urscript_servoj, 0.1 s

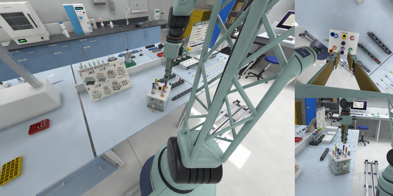R joints 32 11 126 0 42 114, 473 -279 300, 1 -1 -100, 56 -83 1, 32. Torso joints 159. Base. Head -33 48. Camera 45 169 727, 57 -36 -74, -54 -84 0
servoj([0.5628, 0.1971, 2.2053, -0.0008, 0.7295, 1.9883])
rq_move(208)
set_torso([0.159])
set_base([0.000, 0.000, 0.0000])
set_head([-0.5676, 0.8351])

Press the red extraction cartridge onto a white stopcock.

servoj([0.6083, 0.2429, 2.1415, -0.0004, 0.7537, 1.9424])
rq_move(204)
